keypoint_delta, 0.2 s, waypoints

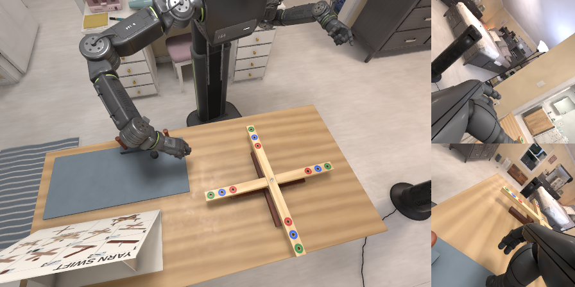R -134 677 335, 1 100 0, 100 -1 9, 43, tips 13 11 105, 20 67 106, 5 67 106, -9 34 56, -18 33 50. L 516 498 765, -36 -3 -93, -91 -19 36, 61, tips 13 11 103, 13 -89 104, 5 -37 62, -8 -34 56, -18 -33 50. Base. Camera 767, 1 88 48, 100 -1 0

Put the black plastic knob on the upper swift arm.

R416507517494499500503500499t500500500i500500500r500500499l499500500 L500500500504501499496499502t500500500i500500500m500500500r500500500l499500500
